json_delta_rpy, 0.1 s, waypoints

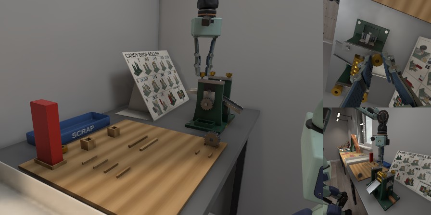R 435 -272 213, 0 -1 -100, 83 56 -1, 23. Base. Camera 150 548 312, 47 -84 -28, -87 -49 3

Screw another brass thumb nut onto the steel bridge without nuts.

{"arm": {"position": {"x": 0.0, "y": 0.0, "z": -6.0}, "rotation": {"roll": -0.2, "pitch": 0.0, "yaw": -1.8}, "grip": 0.09}, "base": {"forward": -0.2, "left": -0.1, "turn_left": 0.0}}
